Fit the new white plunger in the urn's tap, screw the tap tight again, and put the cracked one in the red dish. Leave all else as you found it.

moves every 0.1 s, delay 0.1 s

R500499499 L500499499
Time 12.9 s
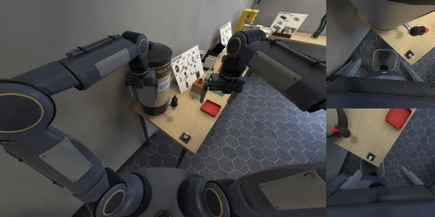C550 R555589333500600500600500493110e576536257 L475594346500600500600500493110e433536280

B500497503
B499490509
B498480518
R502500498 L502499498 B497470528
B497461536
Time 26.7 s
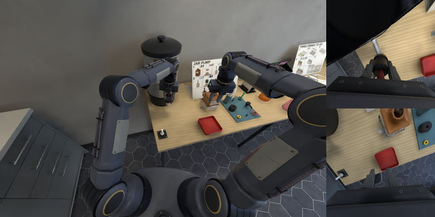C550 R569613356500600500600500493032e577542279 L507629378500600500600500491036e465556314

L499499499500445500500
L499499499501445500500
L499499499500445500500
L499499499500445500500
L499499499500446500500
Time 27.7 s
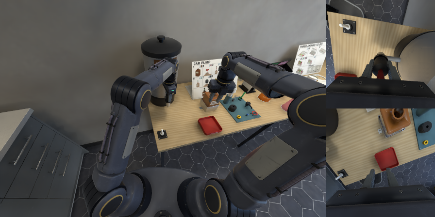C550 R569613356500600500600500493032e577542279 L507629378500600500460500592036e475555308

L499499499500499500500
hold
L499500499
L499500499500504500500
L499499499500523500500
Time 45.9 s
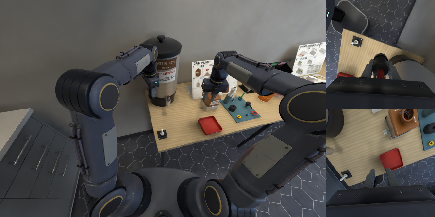C550 R560614360500600500600499493032e574543284 L479610368500600500452499588036e457540293

R453504514 L450499480
R454504514 L451499480
R453504515 L451499480
R453504515 L460499484
R453504515 L471500488
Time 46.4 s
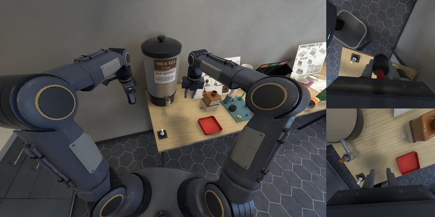C550 R534616369501600500600499493032e563547297 L451610358500600500452500588036e441535281

R455504515 L485500493
R456504514 L496499497
R465503511
R476502507
R487500503
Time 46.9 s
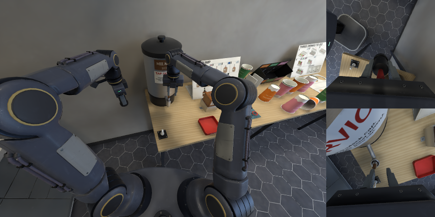C550 R511618377501600499600499493032e548555308 L443610355500600500452500588036e437535278

hold
R500499499
hold
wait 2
R502499499 L501499499
R503499499
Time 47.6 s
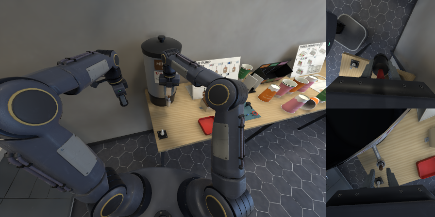C550 R507619378501600500600499494032e545557309 L443610355500600500452500588036e437535278

hold
L501499499
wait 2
R500507499
R500514499
R501516499
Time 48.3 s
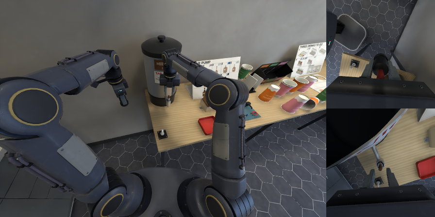C550 R507620378501600500600499494032e545557309 L443610355500600500452500588036e437535278

R501514499
hold
R501502499
hold
R500499499500500501468
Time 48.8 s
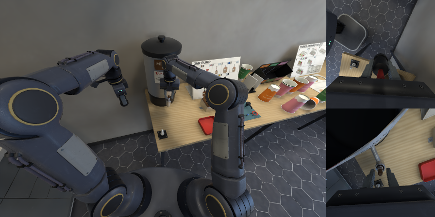C550 R508626378501600500600499494032e546558310 L443610355500600500452500588036e437535278

R500499499
hold
hold
hold
hold
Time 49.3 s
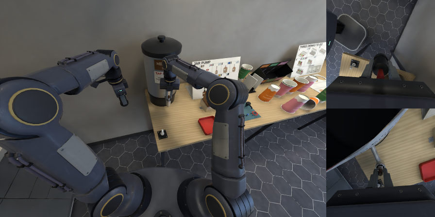C550 R507626378500600500600500493012e546558310 L443610355500600500452500588036e437535278

hold
hold
R500492499
R500479499
R504471495
R511469488
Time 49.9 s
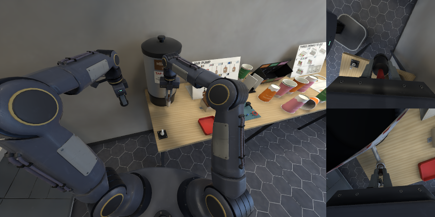C550 R507622378500600500600500493011e546557310 L443610355500600500452500588036e437535278

R520478479
R529497470e530480476
R534510464
R535513463
R535512462
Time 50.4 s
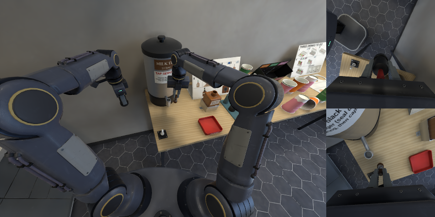C550 R519615366500600500600500494011e557547298 L443610355500600500452500588036e437535278

R535512463
R534517464
R530525468
R523534475500500499500
R515543484
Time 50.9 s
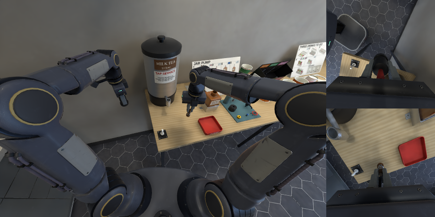C550 R537626346500600500600500493011e570540280 L443610355500600500452500588036e437535278

R508547491
R503548496
R500541499
R500529499
R500518499
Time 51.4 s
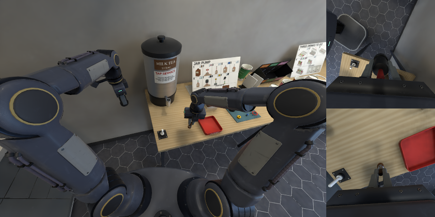C550 R542650342500600500600500493011e570543287 L443610355500600500452500588036e437535278

R500513499
R500509499
hold
hold
R500500499500500500519
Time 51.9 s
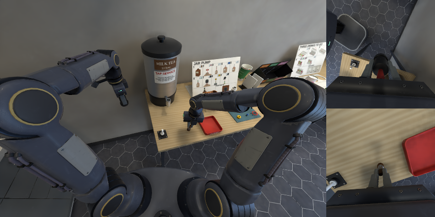C550 R542657342500600500600500493011e570545291 L443610355500600500452500588036e437535278

hold
hold
hold
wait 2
R500497499
R500486499
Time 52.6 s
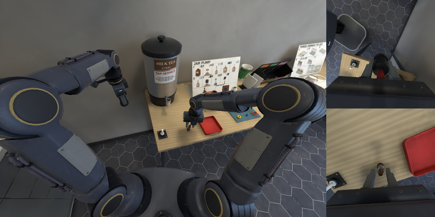C550 R542657342500600500600500493030e570545291 L443610355500600500452500588036e437535278

R497475499
R484472496
R470476492
R458485490
R451495489
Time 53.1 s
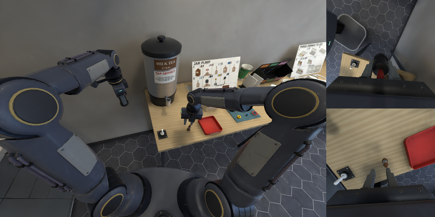C550 R535646340500600500600500494030e568542286 L443610355500600500452500588036e437535278

R449500488
R449500488
R451500488
R453500489e476505512
R464505491
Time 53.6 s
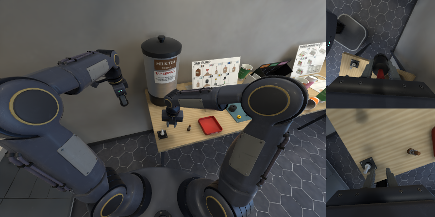C550 R508645335501600500600499493030e555542291 L443610355500600500452500588036e437535278

R478510495
R491507497
R498502498
hold
hold
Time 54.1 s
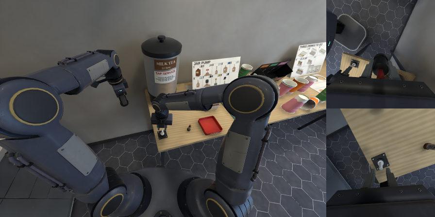C550 R496648332501600500600499493030e548544295 L443610355500600500452500588036e437535278

R501509500
R501518501
R501520501
R502518501
R502511500
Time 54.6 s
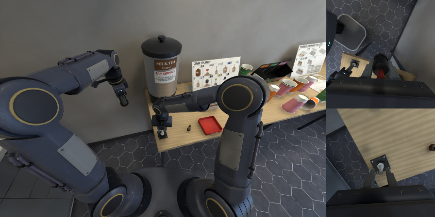C550 R497656333501600500600499493030e546547298 L443610355500600500452500588036e437535278

hold
hold
R500499499500500500470
hold
hold
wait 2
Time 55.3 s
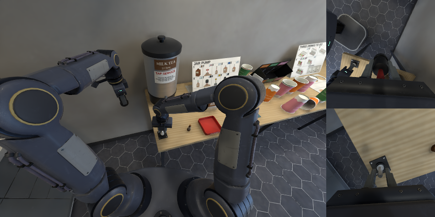C550 R497658333501600500600499493019e545548299 L443610355500600500452500588036e437535278

hold
R501497499
R501486499
R500472499
R500459499
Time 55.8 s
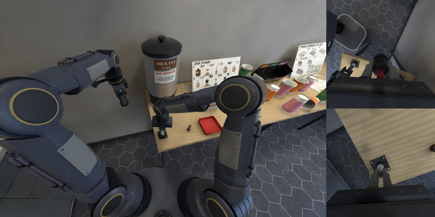C550 R497655333501600500600499493011e546547298 L444610355500600500452500588036e437535278

R501450499
R501447502
R502449507
R504453517500500500500
R507458527
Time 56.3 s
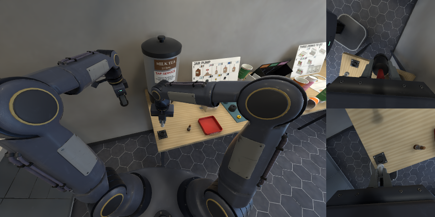C550 R497629335500600500600500493011e552541288 L443610355500600500452500588036e437535278

R509470538
R511482545
R512492549
R513498551
R513500552
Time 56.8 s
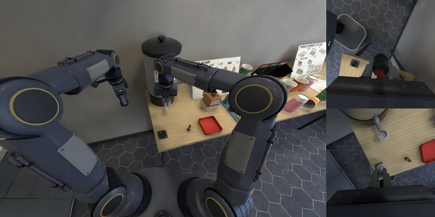C550 R502615356500600500600500494011e550545296 L443610355500600500452500588036e437535278

R512501548
R508508534
R505513519
R502509507
R501503501
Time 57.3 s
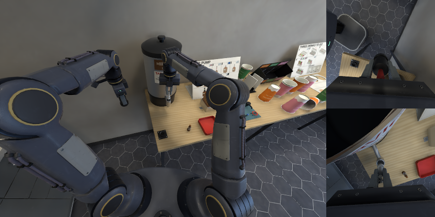C550 R507618378500600500600500493011e545557309 L443610355500600500452500588036e437535278

hold
hold
R500503498
R500506497
R501507498
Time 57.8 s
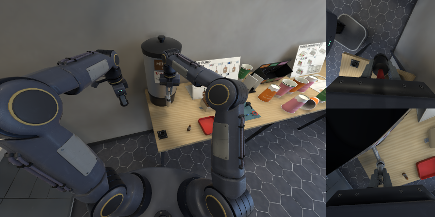C550 R507619378500600500600500494011e545557310 L443610355500600500452500588036e437535278

R501508499
R500510499
R500512499
R501513499
R501511499
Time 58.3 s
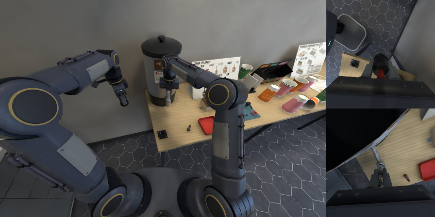C550 R507625378500600500600500494011e546558310 L443610355500600500452500588036e437535278

R500506499
hold
R500501498
hold
R500501498500500500515
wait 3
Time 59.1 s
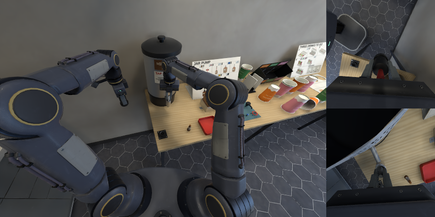C550 R507628378500600501600500493011e546558310 L443610355500600500452500588036e437535278

hold
hold
R501497499
R501485499e502501501
R502472497500500500508
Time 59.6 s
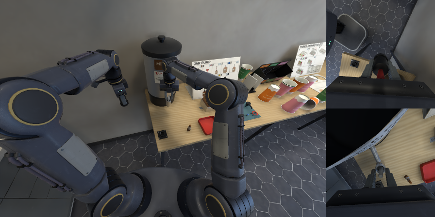C550 R507628378500600500600500493026e546558310 L443610355500600500452500588036e437535278

R511469489
R520474478
R530488468
R535501463
R539507461
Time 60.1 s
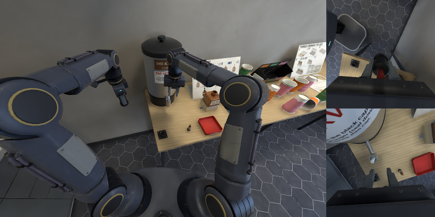C550 R515616370500600500600500494034e554550302 L443610355500600500452500588036e437535278

R539508460
R537510461
R536514463
R530525469
R523538475
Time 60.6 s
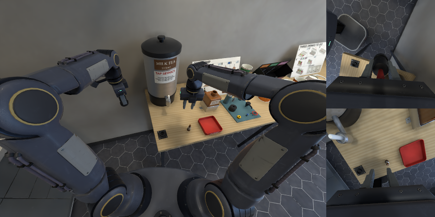C550 R535622349500600501600500493034e569540282 L443610355500600500452500588036e437535278

R513546486
R506549494
R502543498
R500531498
R500515499
